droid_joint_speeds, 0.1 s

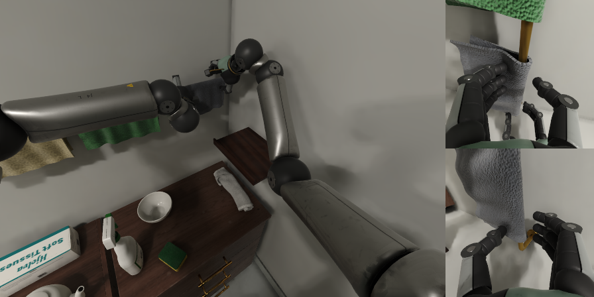R joints 63 -4 2 70 -42 -75 26, 848 -100 528, 78 25 -58, 53 24 81, 46, tips 0 -32 145, 23 31 147, 0 31 147, -23 31 147. L joints 100 20 -97 93 -55 -70 -27, 772 56 521, 98 11 -15, 15 7 99, 45, tips 0 32 145, 23 -30 146, 0 -30 147, -23 -30 147. Torso joints 875. Base. Head -8 42. Camera 140 -12 808, 73 -10 -67, -14 -99 0

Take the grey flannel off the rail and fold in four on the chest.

[-0.01, 0.02, -0.02, -0.02, 0.02, 0.04, -0.01, 0.65, 0.000, 0.000, 0.000, 0.000, 0.000, 0.000, 0.000, 0.000, 0.000, 0.000, 0.000, 0.000, 0.00, 0.00, 0.00, 0.00, 0.00, 0.00, 0.00, 0.64, 0.000, 0.000, 0.000, 0.000, 0.000, 0.000, 0.000, 0.000, 0.000, 0.000, 0.000, 0.000, 0.000, 0.000, 0.000, 0.00, 0.00, 0.00]
